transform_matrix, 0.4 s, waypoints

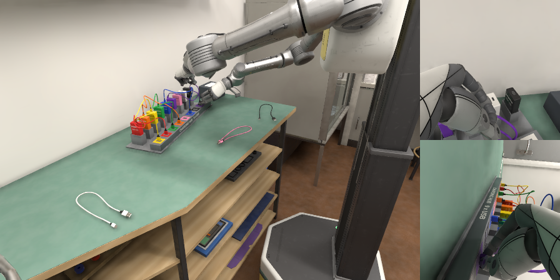R 674 -243 871, 85 12 -51, -7 99 11, 0, tips 17 43 134, 17 59 136, 7 49 67, -11 46 60. L 708 -206 981, -7 -57 -82, -99 12 0, 0, tips 19 -46 123, 20 -56 124, 7 -49 68, -11 -47 60. Base. Camera 151 986 1373, 32 -82 -48, -94 -34 -4
right matrix: -0.524 -0.071 0.849 0.674 0.057 0.991 0.118 -0.243 -0.850 0.110 -0.515 0.871; gripper: 0.000; thumb: 0.017 0.043 0.134; index: 0.017 0.059 0.136; middle: 0.007 0.049 0.067; ring: -0.011 0.046 0.060
left matrix: -0.099 -0.993 -0.071 0.708 -0.811 0.121 -0.572 -0.206 0.576 0.001 -0.817 0.981; gripper: 0.000; thumb: 0.019 -0.046 0.123; index: 0.020 -0.056 0.124; middle: 0.007 -0.049 0.068; ring: -0.011 -0.047 0.060
base: 0.000 0.000 0.000

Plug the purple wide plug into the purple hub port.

right matrix: -0.536 -0.070 0.841 0.675 0.055 0.992 0.117 -0.244 -0.842 0.109 -0.528 0.861; thumb: 0.021 0.079 0.115; index: 0.026 0.021 0.113; ring: -0.011 0.045 0.061
left matrix: -0.097 -0.993 -0.071 0.710 -0.812 0.121 -0.572 -0.207 0.576 0.002 -0.817 0.978; thumb: 0.024 -0.080 0.102; index: 0.027 -0.027 0.100; middle: 0.007 -0.048 0.067
